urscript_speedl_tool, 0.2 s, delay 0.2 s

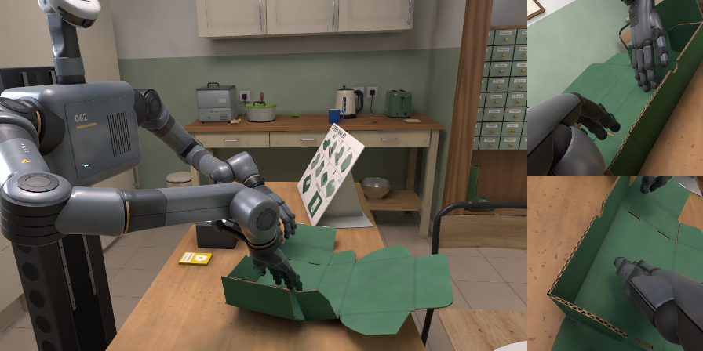R -20 492 685, -19 94 -29, 52 35 78, 28, tips 58 103 74, 33 143 96, 6 153 101, -22 144 97. L 9 465 952, 17 97 -19, -60 25 76, 74, tips 17 -4 124, 28 -94 126, 6 -96 124, -17 -95 121. Base. Camera 522, -1 30 95, 100 3 0

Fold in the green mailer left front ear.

speedl(in_tool([0.000, 0.000, 0.000, 0.00, 0.00, 0.00]), a=5) # right
rq_move(219) # right
set_thumb([0.000, 0.000, 0.000]) # right
set_index([0.000, 0.000, 0.000]) # right
set_middle([0.000, 0.000, 0.000]) # right
set_ring([0.000, 0.000, 0.000]) # right
speedl(in_tool([-0.037, -0.092, -0.011, -0.08, 0.10, 0.35]), a=5) # left
rq_move(130) # left
set_thumb([-0.001, -0.021, -0.001]) # left
set_index([-0.001, 0.036, 0.001]) # left
set_middle([0.000, 0.032, 0.000]) # left
set_ring([0.003, 0.031, 0.000]) # left
set_base([0.000, 0.000, 0.00])
